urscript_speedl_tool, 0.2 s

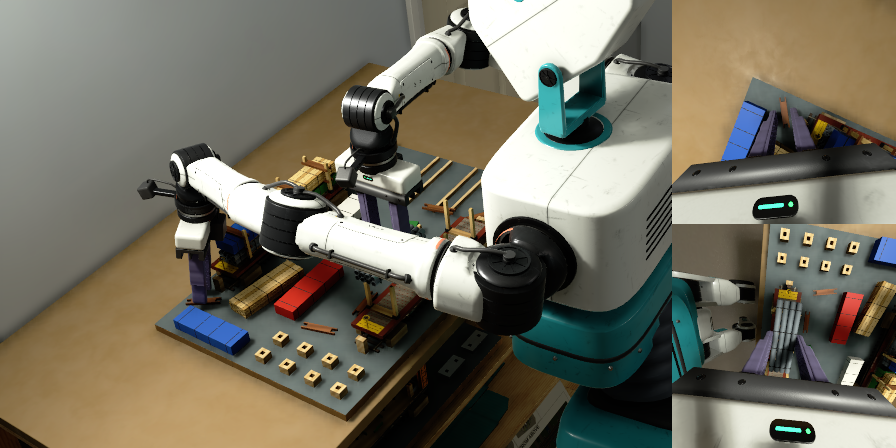R -76 1054 1369, 0 100 1, -79 0 62, 42. L -411 1158 1454, -18 98 2, 11 0 99, 25. Base. Camera 1203, -9 58 81, 99 15 0

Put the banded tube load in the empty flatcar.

speedl(in_tool([0.006, -0.003, 0.020, 0.00, 0.00, 0.00]), a=5) # right
rq_move(196) # right
speedl(in_tool([0.000, 0.000, 0.000, 0.00, 0.00, 0.00]), a=5) # left
rq_move(205) # left
set_base([0.000, 0.000, 0.00])
